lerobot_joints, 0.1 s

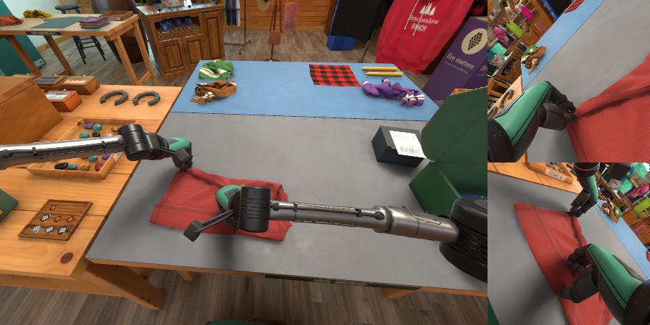R joints 65 25 -90 115 26 -72 65, 390 77 18, 0 0 -100, 86 51 0, 46, tips 15 16 124, 21 78 125, 4 78 125, -13 78 122, -28 80 110. L joints 91 62 -110 103 50 -36 50, 551 237 25, 4 -1 -100, -97 25 -5, 0, tips 14 -37 125, 22 -50 126, 4 -49 125, -12 -47 122, -27 -49 109. Torso joints 252. Base. Head 6 40. Camera 135 8 505, 68 7 -73, 10 -100 -1
{"right_j1.pos": 65.2, "right_j2.pos": 24.9, "right_j3.pos": -89.5, "right_j4.pos": 114.8, "right_j5.pos": 26.0, "right_j6.pos": -72.2, "right_j7.pos": 64.6, "right_grip.pos": 48, "right_thumb_x.pos": 14.7, "right_thumb_y.pos": 16.4, "right_thumb_z.pos": 124.2, "right_index_x.pos": 21.1, "right_index_y.pos": 77.7, "right_index_z.pos": 125.4, "right_middle_x.pos": 3.7, "right_middle_y.pos": 77.5, "right_middle_z.pos": 125.4, "right_ring_x.pos": -12.7, "right_ring_y.pos": 77.7, "right_ring_z.pos": 121.9, "right_little_x.pos": -27.5, "right_little_y.pos": 80.0, "right_little_z.pos": 109.7, "left_j1.pos": 91.4, "left_j2.pos": 61.5, "left_j3.pos": -109.5, "left_j4.pos": 102.8, "left_j5.pos": 49.5, "left_j6.pos": -35.7, "left_j7.pos": 50.4, "left_grip.pos": 0, "left_thumb_x.pos": 14.4, "left_thumb_y.pos": -37.4, "left_thumb_z.pos": 124.9, "left_index_x.pos": 22.3, "left_index_y.pos": -50.5, "left_index_z.pos": 125.7, "left_middle_x.pos": 4.1, "left_middle_y.pos": -49.4, "left_middle_z.pos": 124.9, "left_ring_x.pos": -12.4, "left_ring_y.pos": -47.1, "left_ring_z.pos": 121.9, "left_little_x.pos": -27.2, "left_little_y.pos": -49.0, "left_little_z.pos": 109.3, "t1.pos": 252.5, "forward.pos": 0.0, "left.pos": 0.0, "turn_left.pos": 0.0, "pan.pos": 5.6, "tilt.pos": 40.2}

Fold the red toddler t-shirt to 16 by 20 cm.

{"right_j1.pos": 65.1, "right_j2.pos": 24.9, "right_j3.pos": -89.6, "right_j4.pos": 114.8, "right_j5.pos": 25.8, "right_j6.pos": -72.1, "right_j7.pos": 64.7, "right_grip.pos": 48, "right_thumb_x.pos": 14.4, "right_thumb_y.pos": 16.4, "right_thumb_z.pos": 124.3, "right_index_x.pos": 20.4, "right_index_y.pos": 77.5, "right_index_z.pos": 125.1, "right_middle_x.pos": 3.7, "right_middle_y.pos": 77.6, "right_middle_z.pos": 125.4, "right_ring_x.pos": -12.7, "right_ring_y.pos": 77.8, "right_ring_z.pos": 121.8, "right_little_x.pos": -27.5, "right_little_y.pos": 80.0, "right_little_z.pos": 109.7, "left_j1.pos": 92.4, "left_j2.pos": 65.0, "left_j3.pos": -109.0, "left_j4.pos": 107.5, "left_j5.pos": 45.2, "left_j6.pos": -36.4, "left_j7.pos": 54.4, "left_grip.pos": 0, "left_thumb_x.pos": 17.3, "left_thumb_y.pos": -59.9, "left_thumb_z.pos": 116.3, "left_index_x.pos": 19.2, "left_index_y.pos": -37.1, "left_index_z.pos": 120.2, "left_middle_x.pos": 4.0, "left_middle_y.pos": -45.7, "left_middle_z.pos": 122.9, "left_ring_x.pos": -12.4, "left_ring_y.pos": -47.3, "left_ring_z.pos": 121.9, "left_little_x.pos": -27.1, "left_little_y.pos": -49.2, "left_little_z.pos": 109.3, "t1.pos": 252.8, "forward.pos": 0.0, "left.pos": 0.1, "turn_left.pos": 0.0, "pan.pos": 5.5, "tilt.pos": 40.2}
